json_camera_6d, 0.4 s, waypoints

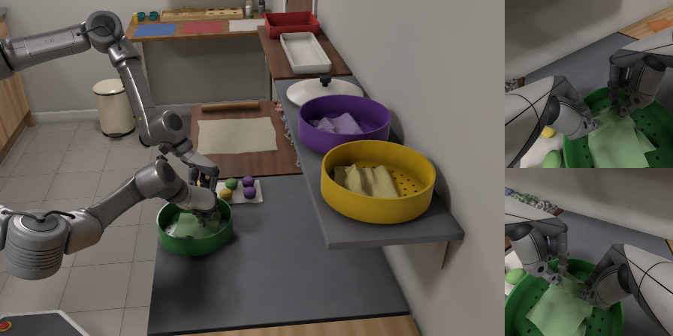R -139 128 1358, -9 57 82, 99 0 10, 0, tips 17 41 134, 18 59 135, 7 49 70, -11 45 62. L -143 91 1409, -6 96 28, -100 -6 -2, 0, tips 18 -44 134, 17 -59 135, 7 -49 68, -11 -47 60. Base. Camera 919, -3 -84 -54
{"right": {"position": [-0.139, 0.128, 1.358], "rotation": [-0.057, -0.823, 0.564, 0.995, 0.002, 0.103], "gripper": 0.000, "thumb": [0.017, 0.041, 0.134], "index": [0.018, 0.059, 0.135], "middle": [0.007, 0.049, 0.070], "ring": [-0.011, 0.045, 0.062]}, "left": {"position": [-0.143, 0.091, 1.409], "rotation": [0.002, 0.280, -0.960, -0.998, -0.061, -0.020], "gripper": 0.000, "thumb": [0.018, -0.044, 0.134], "index": [0.017, -0.059, 0.135], "middle": [0.007, -0.049, 0.068], "ring": [-0.011, -0.047, 0.060]}, "base": [0.000, 0.000, 0.000]}

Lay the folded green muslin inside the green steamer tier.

{"right": {"position": [-0.167, 0.136, 1.372], "rotation": [0.077, -0.848, 0.524, 0.990, 0.126, 0.058], "gripper": 0.000, "thumb": [0.017, 0.047, 0.132], "index": [0.019, 0.054, 0.133], "middle": [0.007, 0.049, 0.070], "ring": [-0.011, 0.045, 0.062]}, "left": {"position": [-0.164, 0.100, 1.423], "rotation": [-0.096, 0.367, -0.925, -0.983, -0.184, 0.029], "gripper": 0.000, "thumb": [0.019, -0.056, 0.130], "index": [0.020, -0.047, 0.130], "middle": [0.007, -0.049, 0.068], "ring": [-0.011, -0.047, 0.060]}, "base": [0.000, 0.000, 0.000]}
